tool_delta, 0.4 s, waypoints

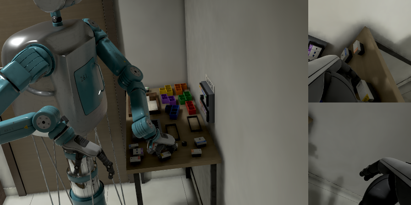R -241 605 796, 0 100 0, 98 0 -21, 96, tips 15 -12 123, 21 106 124, 4 106 125. L -18 811 1162, -11 95 28, -92 0 -39, 25, tips 15 -19 124, 15 -74 125, 6 -43 73. Base. Camera 841, -4 43 90, 100 8 0

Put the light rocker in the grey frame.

L477496463505500515484t501481496i502519496m501500496
